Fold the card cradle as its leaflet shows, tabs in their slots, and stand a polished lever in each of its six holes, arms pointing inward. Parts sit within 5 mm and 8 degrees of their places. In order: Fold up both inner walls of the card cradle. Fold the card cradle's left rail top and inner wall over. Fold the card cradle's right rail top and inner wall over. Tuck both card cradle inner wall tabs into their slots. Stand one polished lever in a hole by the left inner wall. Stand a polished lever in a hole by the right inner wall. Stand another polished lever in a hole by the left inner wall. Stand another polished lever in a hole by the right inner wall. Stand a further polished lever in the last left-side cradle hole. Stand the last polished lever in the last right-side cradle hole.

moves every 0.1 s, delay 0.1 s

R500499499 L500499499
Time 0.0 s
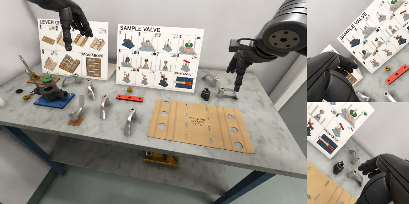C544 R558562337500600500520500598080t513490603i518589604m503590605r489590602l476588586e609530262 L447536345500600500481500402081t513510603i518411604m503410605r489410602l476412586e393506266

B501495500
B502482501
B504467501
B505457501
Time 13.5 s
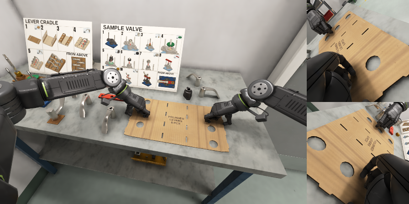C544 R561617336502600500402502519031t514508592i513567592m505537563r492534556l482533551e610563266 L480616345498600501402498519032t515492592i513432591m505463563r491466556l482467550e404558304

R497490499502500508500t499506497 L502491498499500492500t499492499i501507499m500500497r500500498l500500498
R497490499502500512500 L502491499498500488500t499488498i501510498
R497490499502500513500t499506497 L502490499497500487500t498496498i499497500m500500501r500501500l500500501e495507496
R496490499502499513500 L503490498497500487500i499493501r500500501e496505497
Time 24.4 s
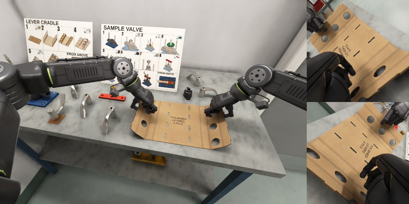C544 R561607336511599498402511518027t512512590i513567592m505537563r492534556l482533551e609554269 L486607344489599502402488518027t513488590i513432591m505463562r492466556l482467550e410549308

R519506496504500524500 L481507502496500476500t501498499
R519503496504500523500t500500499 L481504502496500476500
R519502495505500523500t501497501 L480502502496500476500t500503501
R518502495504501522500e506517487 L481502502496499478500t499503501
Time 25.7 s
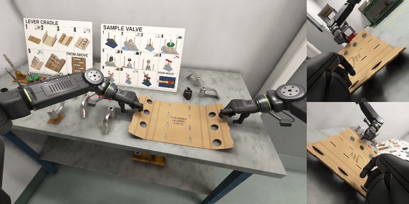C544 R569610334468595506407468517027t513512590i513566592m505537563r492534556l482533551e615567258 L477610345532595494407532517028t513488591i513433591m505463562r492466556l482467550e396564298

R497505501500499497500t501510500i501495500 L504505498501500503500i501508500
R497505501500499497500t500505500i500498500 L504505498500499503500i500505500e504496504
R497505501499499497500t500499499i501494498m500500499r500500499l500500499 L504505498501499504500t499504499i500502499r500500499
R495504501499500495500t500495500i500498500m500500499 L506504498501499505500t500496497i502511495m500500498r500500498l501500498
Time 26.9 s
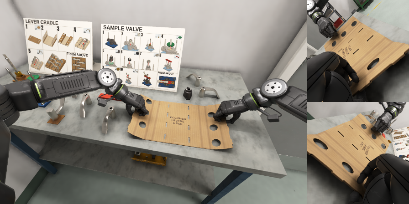C544 R566614336492600501402492517009t514523591i515554591m505536562r492534555l482533550e612563263 L482614344509600499402509517007t515476590i515449590m505464562r492467555l482467550e401558303

R498503500497500482500 L501503499503500518500
R498503500497500482500t500502499 L502503499503500518500i499496503
R497503500497500482500t500503498 L502503499503500518500t500498498
R495502500498500482500t500504498 L504504498504500518500t499497498i498495504e523483512
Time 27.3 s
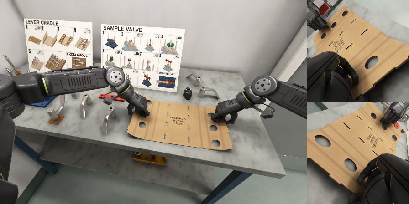C544 R566615336511599498402511517011t515522592i515555591m505536563r492534555l482533550e610559267 L481615344489599502402489517011t515479592i515447590m505464563r492466556l482467550e406554306

R493502500498500483500t500504498e487487517 L505504498504500518500t499496497i498494505
R491501501498500485500t500505497i500498500m500500499e486486515 L507503498503500516500t499495497
R490501501498500488500t501510495i501495498m500500498r500500498l500500498e487490514 L509503497502500513500t500494496i498492507
R489501501498500492500t500514493i501493497m500500497e489494511 L510503497501500509500t499493495i497490507
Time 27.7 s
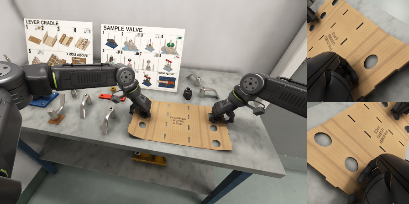C544 R566616336529596495406529516013t515520593i515554591m505536562r492534555l482533550e607555271 L482615344472596505406471516011t515480593i515449588m505464563r492466556l482467550e412549310

R488500501t500515493m500500497r500500497l501500498 L510503497t499492495i497487508
R487499501t500515493i500498500m500500497l501500498 L509504497t499492494i496485508
R485499501500499500500t500513493i499502501m500500497r500500498 L509504497t499491494i496484509
Rt500508495i499507503m500500504r500500502l500500502 Lt499490493i496484508
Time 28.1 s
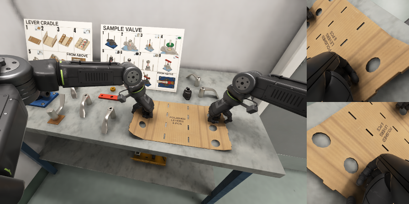C544 R564616336536593494408536516013t514516595i516548588m505536558r492534553l483533548e604553274 L484614344465594506408465515010t515480593i515450589m505464563r492466556l482467550e416547312

Rt500511493l500500502 Li497485508
R491500501t500514490 Lt499489492
Rt500517488r500500502l500500501 Lt500493496i499498502
Rt500518486 Lt501492498i502511496m500500498r500500498l500500498
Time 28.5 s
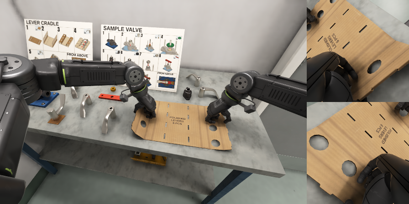C544 R563616337536593494408536516019t514513597i515554591m505536562r492534554l482533549e603553275 L486613344466594506408465515013t514477590i513439594m505464563r492466556l482467550e417547312

Rt500507495i499501501l500500501 Lt502488497i504521490m500500497
Rt500498503 Lt503480492i506528485r500500497
Rt500495505 Lt503475488i506529483m500500497l501500498
L501500499500500500500i503517493m500500497r500500498
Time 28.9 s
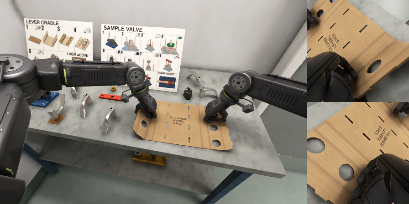C544 R561615337535593494408536516004t514528587i515555591m505536562r492534556l482533550e603553275 L487614344466594506408465515007t515476589i516449587m505464560r492466553l482467548e418547312

Lt503482490i500504505r500500498l501500498
Rt500499501 Li499501507m500500497r500500498l500500498
Lr500500498
Lt503481486i500505505m500500497r500500498l500500498
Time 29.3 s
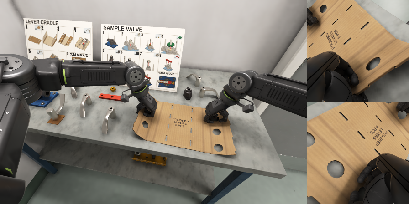C544 R561616336535593494408536516008t514524590i514555592m505536562r492534556l482533550e603553274 L487613343466594506407466515000t515468589i518461579m505463557r492466551l483467546e418546311

Lt503483488i500504506r500500498
Lt502487491i499502508m500500498r500499498l500499498
R499499499 L498504498500501502500t501491494i499498509m500500498r500499498
L497507498t500495496i498494510m500499498
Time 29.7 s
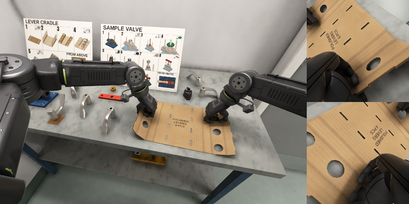C544 R561615336535593494408536516009t514524591i514555592m505536562r492534556l482533550e603553274 L487613343466594506407466515000t515468590i518461580m506463554r492466548l482467544e418546311

L497507498500501502500t500497497i497493511r499499499l500499499
Lt500498498i497491511m500499500
Lm500500502r500499501l500499501
Lt500497498i497490510m500500503r500500502l500500502
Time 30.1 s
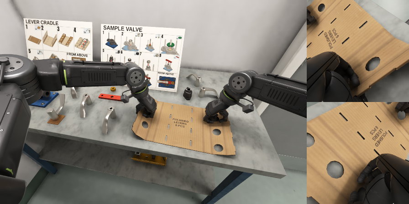C544 R561615336535593494408536516009t514524591i514555592m505536562r492534556l482533550e604553274 L486614343465594506408465516000t514471591i518462581m506462552r491465547l482465543e418547311

Lt500497498i497490510m500501504r500500503l501501503
Lt500498498m500501504r500500503
Lt501498499m500500504r500500503l501501502
Lm500500503l500501502
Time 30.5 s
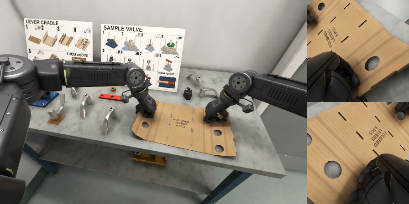C544 R561615336535593494408536516009t514524591i514555592m505536562r492534556l482533550e604553275 L486615343465594506408465516000t514473591i518460583m506463556r492465550l482466545e418547312

Lr500501502
Lm500500502l500500502
Lr500500502
Li498492507r500500501
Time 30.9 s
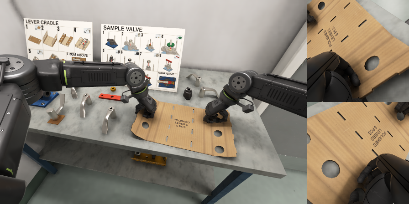C544 R561615336535593494408536516009t514524591i514555592m505536562r492534556l482533550e604553275 L486615343465593506408465516000t514474592i517459584m506464560r492466553l482467548e418547312

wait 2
Lm500500501
Lr500500501
R501499498500501502500
R504496495502503508500
R507492492503505515500
R509490489504506520500
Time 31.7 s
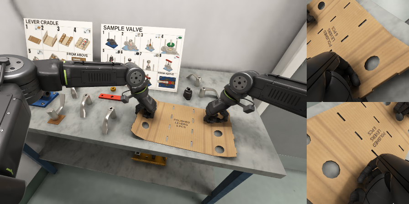C544 R562615336533594494407533517009t514524591i514555592m505536562r492534556l482533550e605553273 L486615343465594506408465516000t514474592i517459584m506464561r492466554l482467549e418547311

R511490488505506522500 L501502498
R513491487505504523500
R515493486505502524500
R516495486506501524500
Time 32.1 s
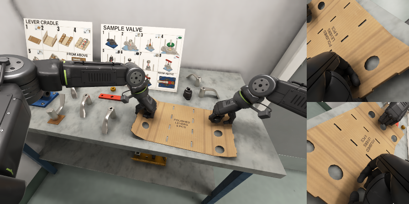C544 R564612333511599498403511524009t514524591i514555592m505536562r492534556l482533550e612557264 L486615343465593506408465516000t514474592i517459584m506463561r492466555l482467549e418547312

R516497486506500524500
R516501488506500524500
R514505491506500524500e508518478
R511510494506501523500e504519486
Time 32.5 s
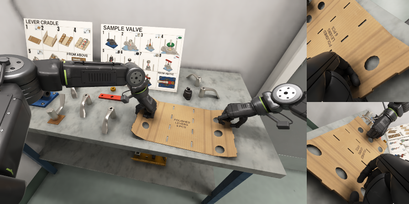C544 R568611329484599504404483524009t514524591i514555592m505536562r492534556l482533550e618563254 L486615343465593506408464516000t514474592i517459585m506463561r492466555l482467549e418547312

R508512497505501521500
R502513499504501516500
R496510500503500511500
R491507501
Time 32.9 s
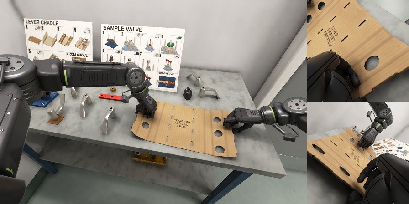C544 R570614328461592510411460523009t514524591i514555592m505536562r492534556l482533550e619569249 L486615343465593506408464516000t514474592i517459585m506463561r492466555l482467549e418547312

R489503502 L499502499500501499500
R491501501499500498500 L499502499498502493500
R494499501498500494500 L498502499497504486500
R496499500498500490500 L497501499496505481500
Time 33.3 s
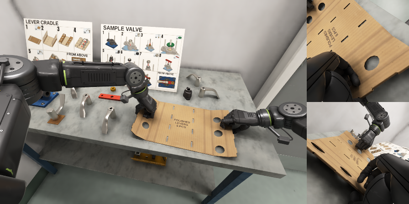C544 R567616328457590511413456522009t514524591i514555592m505536562r492534556l482533550e618571250 L486615343467594506407467517000t514474592i517459585m506463561r492466555l482467549e417548311

R497498500497500489500 L496501500496506478500
R497498500497500488500 L495500500495505477500
R498499500497500489500 L494500501495503476500
R497499499498500489500 L493500501494502476500e482523489
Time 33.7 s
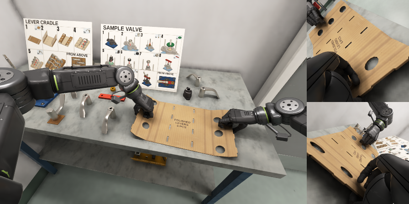C544 R566616328467594508409466523009t514524591i514555592m505536562r492534556l482533550e618568251 L486615343489599502404489524001t514473592i517456587m506463561r492466555l482467549e410554308

R498499499498500489500 L493501501495500477500
L495501501496500484500
Lt500498498i499497503
Ri500499500 L498500500
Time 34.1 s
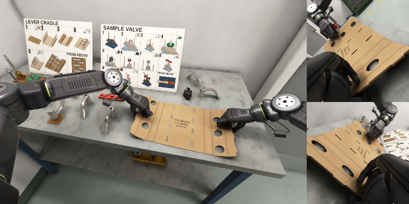C544 R566616328478597506406478524009t514524591i514555592m505536562r492534556l482533550e618566253 L486615343513599496404513525001t515472592i516454589m506463561r492466555l482467549e404561305

R500499500
hold
hold
Rt501501499
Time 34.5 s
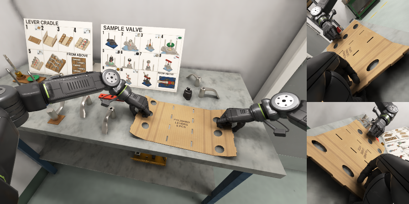C544 R566616329480598505405479524009t514523591i514555592m505536562r492534556l482533550e618565253 L485615343516599495405516525002t514472592i516453589m506463561r492466555l482467549e404562304

hold
R499499499
R499499498t500502499
L500500499
Ri500499499
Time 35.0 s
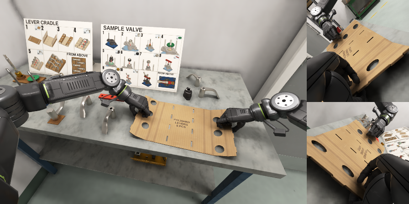C544 R566616329479598505405479524009t515524590i514555592m505536562r492534556l482533550e618565253 L485615343516599495405516525002t514472592i516453589m506463561r492466555l482467549e404562304

hold
hold
R500500499499500495500i500499500 L501501499502500504500
R501500499497500490500 L502501498503500509500t500500499i499496502l500500501
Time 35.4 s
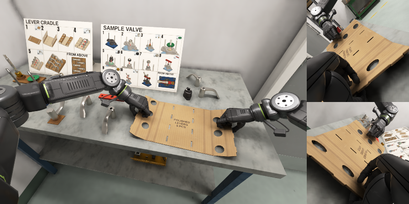C544 R566616328479598505405479524008t515524590i515555591m505536562r492534556l482533550e618565253 L485615343516599495405516525002t514472592i516453589m506463561r492466555l482467549e404562304

R501500499496500486500e497485509 L503502498504500512500t500503499i499493502m500500501r500500501
R500500499496500484500 L503501499504500514500t500504500i499491503
R500500499496500484500i500499501 L502501499504500515500t500504500i499492502
R500501499496500484500 L501500499504500515500t500502499i499493502
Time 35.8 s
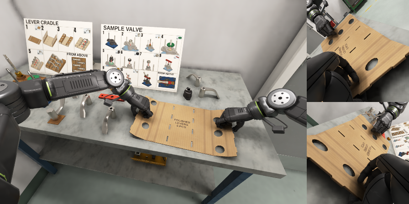C544 R567616328492600502403491524009t515524591i515555591m505536562r492534556l482533550e617562255 L486616343505600499403505525007t514476592i515448590m506463562r492466555l482467550e406559306

R500501499496500484500i500499502 L501501499504500515500t500501498
R500502499496500484500 L501501499504500515500i498495503e516484508
R500502499496500483500t500504498 L501501499504500515500t500500498
R500502499496500483500i500500503 L501501499504500515500t500499498i498494505
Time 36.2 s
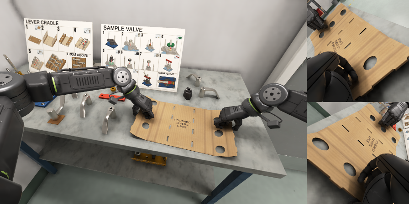C544 R567615328508600498403509525010t515522592i515554590m505536562r492534556l482533550e616558259 L486616343489599503404489525012t514479592i515445589m506463562r492466555l482467550e410554308

R499502500496500483500t500505497 L502501499504500515500t500496498i499498503
R498502500496500484500t500506496i499500505 L503501499504500515500t501492496i500502501m500500498r500500498l500500499
R498502499497500488500 L503502499504500511500t501488495i501505500m500500497l500500498
R499503499t500507495i499501506 Lr500500497l501500498
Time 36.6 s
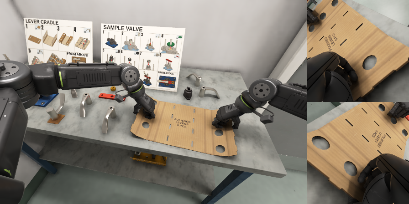C544 R567614329525597493407526524011t515521592i515554589m505536562r492534556l482533550e613554264 L486615344474596507407473524011t514479592i515446588m506463562r492466555l482467549e416549311

Rt500508495i499502506 Lt501489495m500500497l501500498
Rt500508494i499503506 Lt501490495i500503502r500500498l501500498
Rt500509494 L499503499500500502500t500491496i499502503m500500497r500500498l500500498
Rt500509493i499504506 Lt500492496i499501503r500500498l500500498
